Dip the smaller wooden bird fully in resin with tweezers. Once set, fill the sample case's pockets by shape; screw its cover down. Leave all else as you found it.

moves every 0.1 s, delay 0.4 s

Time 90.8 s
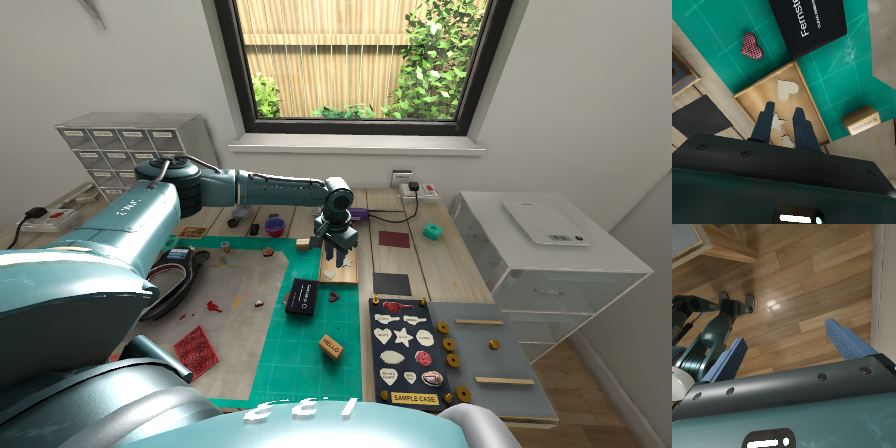C540 R627587228500600500599500483110e610548157 L499628362500600500428500570027e432553335 E528540

L500516496500499500500
L500517497
L500514499500499500500
L500512499
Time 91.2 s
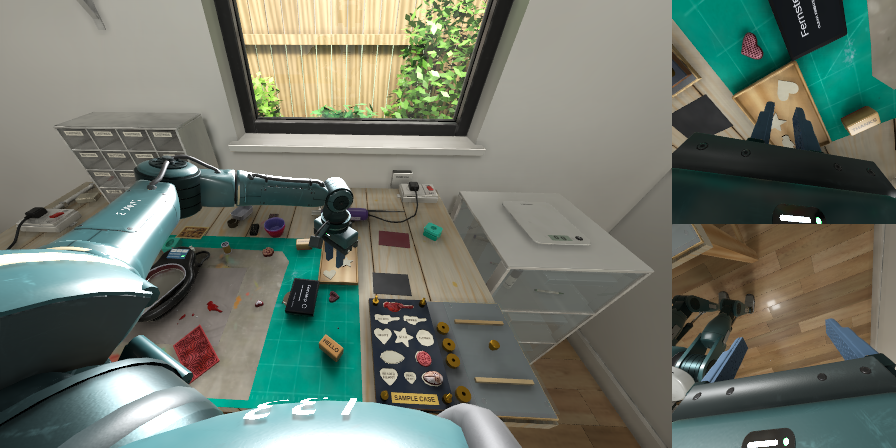C540 R627587228500600500599500483110e610548157 L499628362500600500428500570027e432553335 E528540

L500510499
L500506500
hold
L500503500500500500487
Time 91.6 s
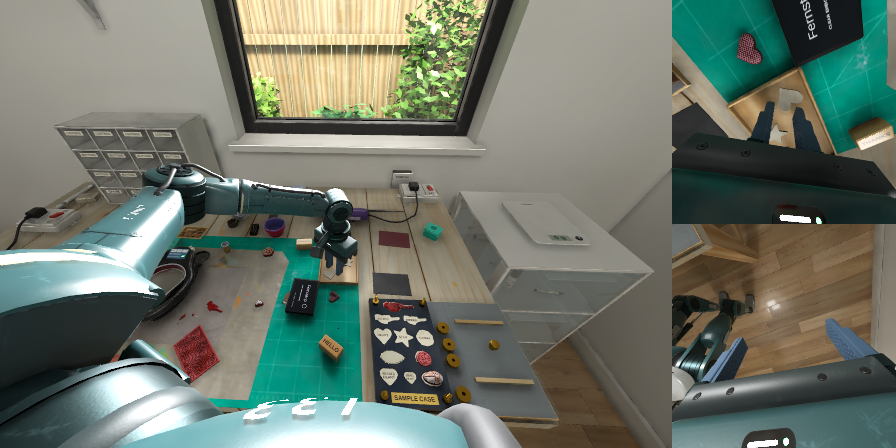C540 R627587228500600500599500483110e610548157 L499635361500600500427500568027e433557335 E528540

hold
hold
hold
L499497500500500500495
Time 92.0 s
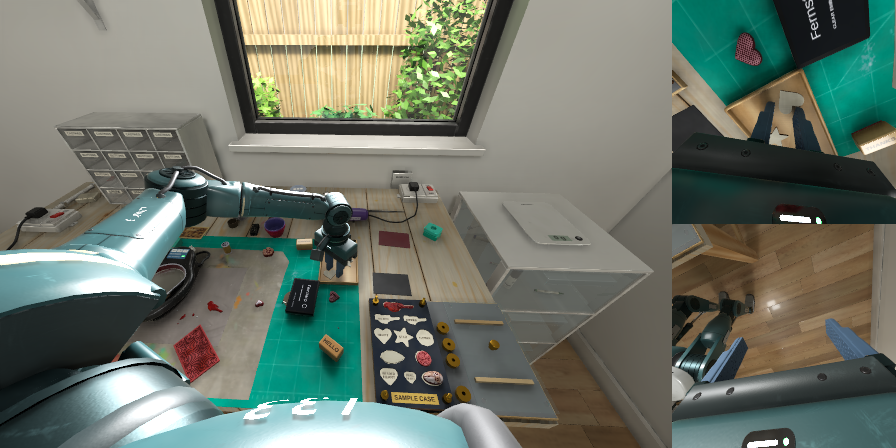C540 R628587228500600500599500483110e610548157 L499637361500600500427500568027e433558335 E528540

L499487500
L502472498
L506461492500501501500e496480502
L513465481500502501500
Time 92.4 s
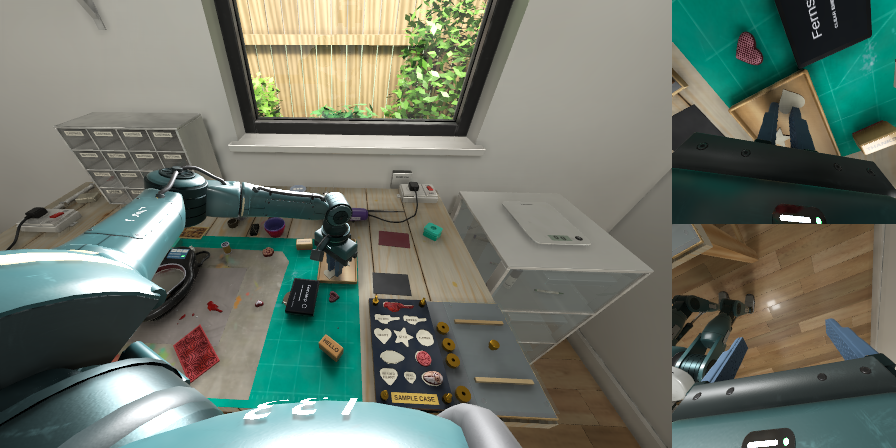C540 R627587228500600500599500483110e610548157 L499637361500600500427500568016e433558335 E528540

L521480468500504501500
L528493458500505500500
L530498456500505500500
L530500456499505500500
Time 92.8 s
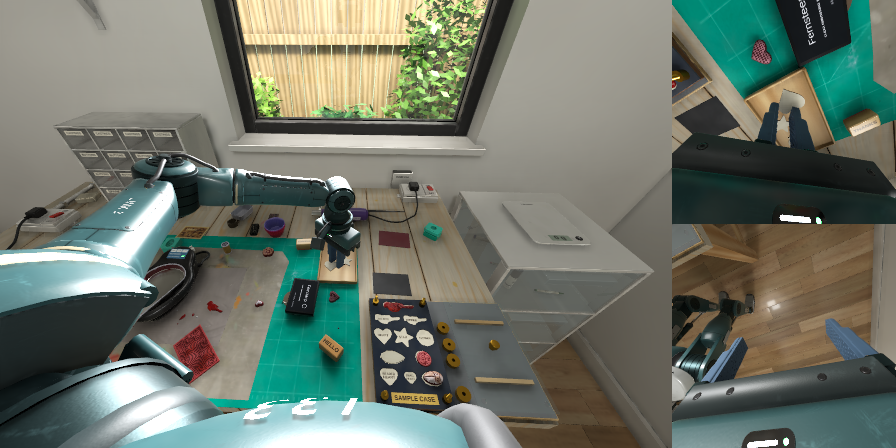C540 R628587228500600500599500483110e610548157 L501624358500600501428500569016e432553335 E528540

L530501455499505500500e530503503
L530501456500504500500e533502502
L529500457500504500500e534502501
L525503463500504500500
